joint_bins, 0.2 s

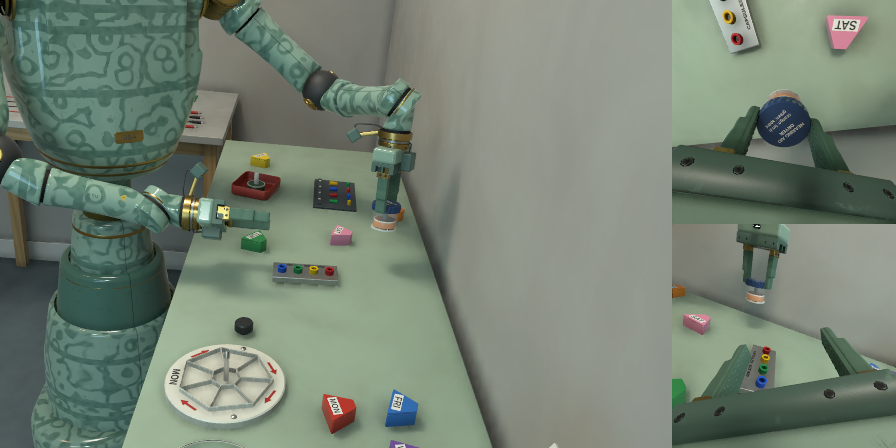R joints 33 9 -77 76 -102 -18 -71, 440 159 123, 55 83 -3, 69 -44 57, 85. L joints 34 41 -15 83 89 -120 79, 504 410 144, 13 -9 -99, -50 85 -14, 58. Torso joints 408. Base. Camera 1428 -431 688, -71 55 -44, 57 82 11

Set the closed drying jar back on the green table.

128 128 128 128 128 128 128 198 153 123 119 78 116 126 116 113 128 128 128 128
